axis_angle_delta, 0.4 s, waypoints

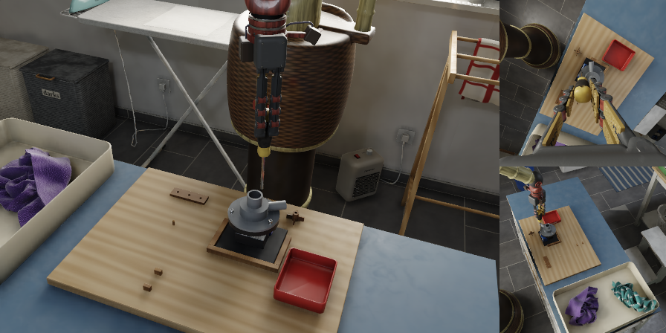R 562 158 296, 0 4 -100, 81 59 2, 31. Camera 1292 458 759, -74 -33 -59, -44 90 4

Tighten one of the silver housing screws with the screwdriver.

position: 0.2 0.3 0.0; rotation: 0.00 0.00 1.00 55.8; gripper: 0.0
